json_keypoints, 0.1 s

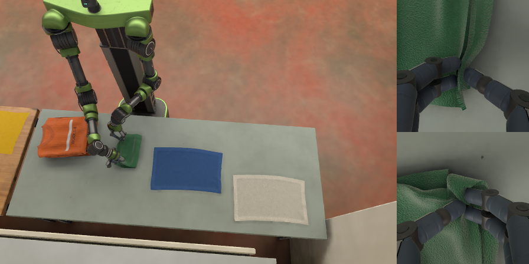R 612 70 838, 0 5 -100, 0 -100 -5, 0, tips 0 -6 141, 12 9 145, -12 8 145. L 455 49 842, 34 17 -93, 0 -98 -18, 2, tips 0 8 141, 12 -11 144, -12 -11 144. Base. Camera 1124 628 2599, -40 -3 -91, -10 99 2
{"right": {"points": [612.4, 63.3, 958.1, 612.4, 79.8, 838.8, 612.3, 59.8, 837.7], "thumb": [0.0, -5.9, 140.9], "index": [11.5, 9.1, 144.7], "middle": [-11.5, 8.3, 144.6]}, "left": {"points": [415.1, 29.5, 953.1, 455.3, 38.4, 839.8, 455.4, 60.3, 843.7], "thumb": [0.0, 8.2, 141.4], "index": [11.5, -10.7, 144.3], "middle": [-11.5, -11.5, 144.5]}, "base": [0.0, 0.0, 0.000]}

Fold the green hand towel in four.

{"right": {"points": [612.4, 84.9, 980.4, 612.6, 99.0, 860.8, 612.5, 79.0, 860.1], "thumb": [0.0, 10.2, 132.8], "index": [11.5, -5.7, 137.9], "middle": [-11.5, -6.4, 137.6]}, "left": {"points": [413.0, 58.8, 979.2, 453.5, 63.0, 865.8, 453.5, 82.8, 868.4], "thumb": [0.0, -0.8, 137.4], "index": [11.5, -2.7, 141.3], "middle": [-11.5, -3.5, 141.5]}, "base": [0.1, -0.1, 0.000]}
